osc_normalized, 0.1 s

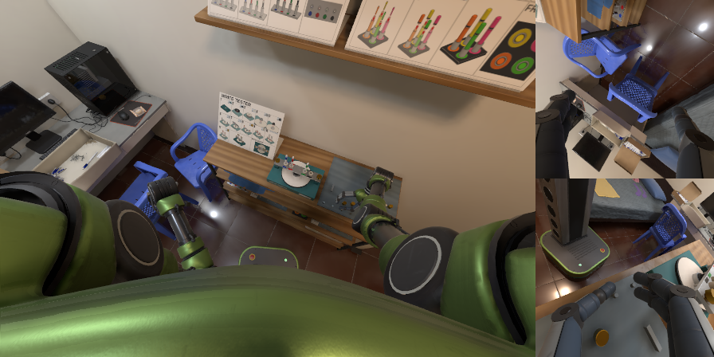R 419 -351 88, -18 76 -62, 63 57 52, 24, tips 0 -21 146, 12 20 147, -12 20 146. L 327 460 224, 42 39 -82, -90 5 -44, 126, tips 0 75 145, 12 -74 147, -12 -74 147. Base. Camera 95 4 989, 44 4 -90, 8 -100 0

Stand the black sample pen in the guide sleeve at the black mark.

[-0.026, -0.051, -0.003, 0.081, -0.039, -0.224, 0.63, 0.000, 0.000, 0.000, 0.000, 0.000, 0.000, 0.000, 0.000, 0.000, -0.001, -0.002, 0.001, 0.000, 0.000, 0.000, -1.00, 0.000, 0.000, 0.000, 0.000, 0.000, 0.000, 0.000, 0.000, 0.000, 0.000, 0.000, 0.000]
